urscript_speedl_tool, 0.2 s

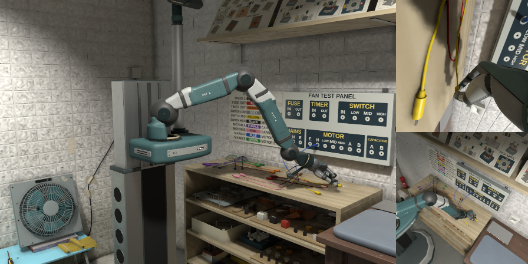R 570 419 1438, 63 59 -51, 63 0 78, 1, tips 15 34 124, 16 55 126, 7 45 63. Base. Camera 457, 0 14 99, 100 1 0

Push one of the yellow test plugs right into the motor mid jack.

speedl(in_tool([-0.009, -0.001, -0.013, -0.06, -0.24, -0.17]), a=5)
rq_move(255)
set_thumb([0.000, 0.000, 0.000])
set_index([0.000, 0.000, 0.000])
set_middle([0.000, 0.000, 0.000])
set_base([0.000, 0.000, 0.00])
